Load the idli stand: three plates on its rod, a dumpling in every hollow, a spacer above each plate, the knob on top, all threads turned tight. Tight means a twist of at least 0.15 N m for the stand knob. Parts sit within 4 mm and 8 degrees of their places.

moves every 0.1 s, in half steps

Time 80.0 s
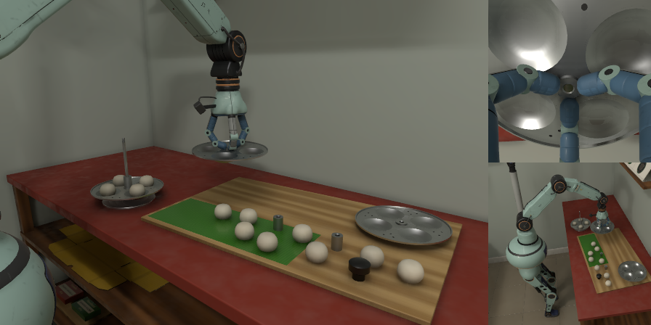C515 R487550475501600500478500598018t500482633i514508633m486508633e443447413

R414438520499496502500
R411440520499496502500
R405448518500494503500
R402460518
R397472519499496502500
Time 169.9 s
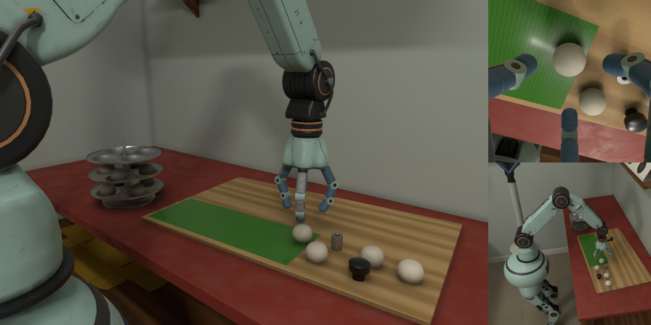C515 R528570419500600500568500426064t500460647i535520647m465520647e487444377

R499526502500518500500t500505500i496498500m504498500
R499536502500514500500t500503500
R500542500500510500500t500506498i493496498m507496498
R500538500t500504500i496498500m504498500
R500530500500502500500t500502500i499499500m502499500
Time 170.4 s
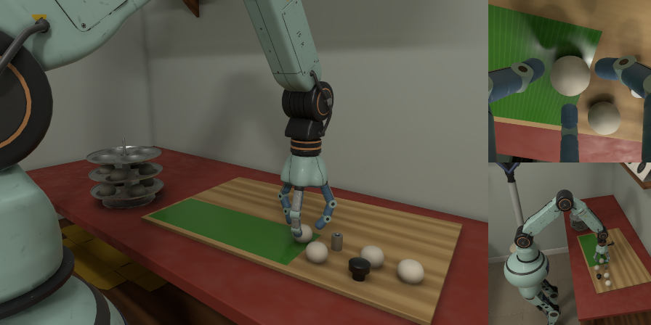C515 R528580420499600500559500419050t500467646i529517646m471516646e490450380

Rt500504499i496498499m504498499
R500504500t500501500i499499500m501499500
Rt500504499i494497499m506497499
Rt500503501i498499501m502499501
Ri498499501m503499501
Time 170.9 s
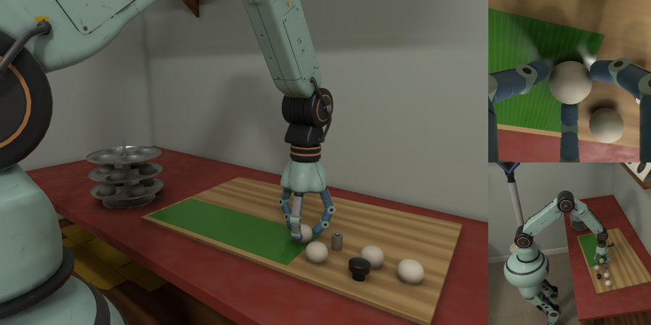C515 R528582420500600500558500419042t500471646i525514646m475514646e490451381

Rt500503501i498499501m502499501
Rt500504500i497498500m503498500
Rt500505500i496498500m504497500
Rt500505500i496498500m504497500
Rt500502499i497498499m503498499
Rt500505498i493496497m507496497
Rt500508496i489493495m511494495
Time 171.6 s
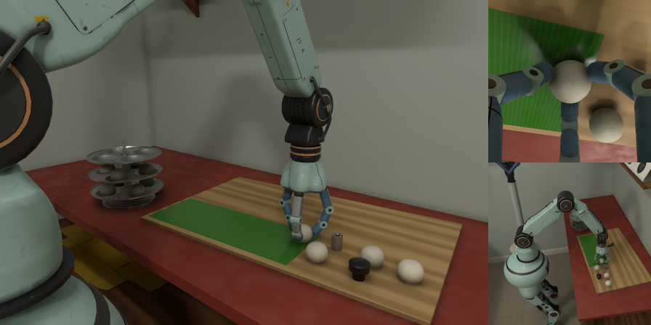C515 R528582420500600500558500419035t500475647i523513647m478513647e490451381

R499496502m511494495
R488478508500496500500
R472460516500492500500i490495496
R446454531500484500500
R424456544500476500500
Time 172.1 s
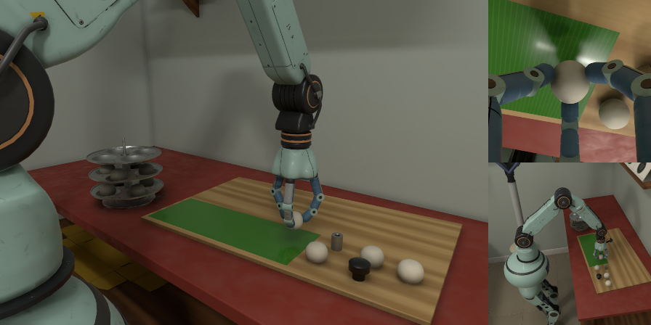C515 R521574423500600500564500423033t500476646i521512646m479513646e485446380

R412458552500470500500
R409462552500470500500
R408462554500470500500
R408462554499470502500
R409464555499470502500
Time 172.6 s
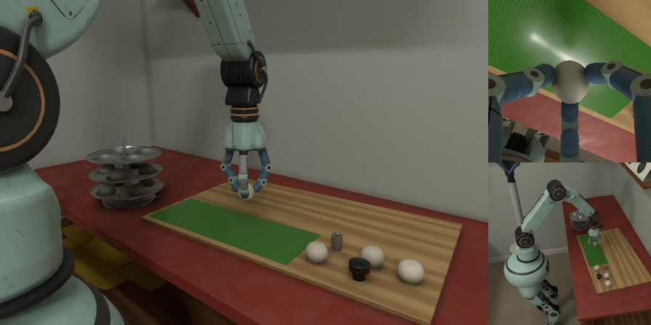C515 R496564437501600500583499444032t500477646i521511646m479513646e469438383

R409466555500470503500
R409464555500470503500
R410464553502472501500
R409466552502472501500i492497497m510493496
R408466554499470502500
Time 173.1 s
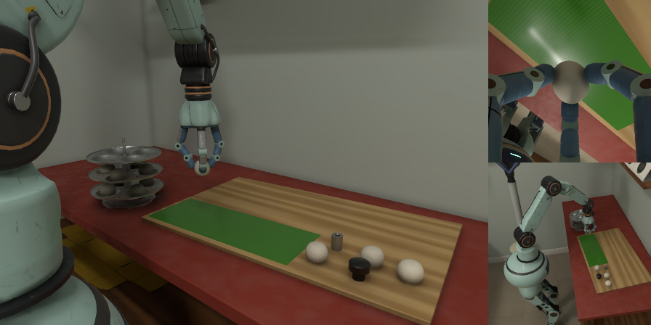C515 R470554452500600500595500469031t500477646i521511646m479512646e456436386

R409468555499470502500
R406472555502470501500
R406474555502470501500
R406478555502470501500t500505498i493498497m508495496
R405480554500472500500i494498498m507495497
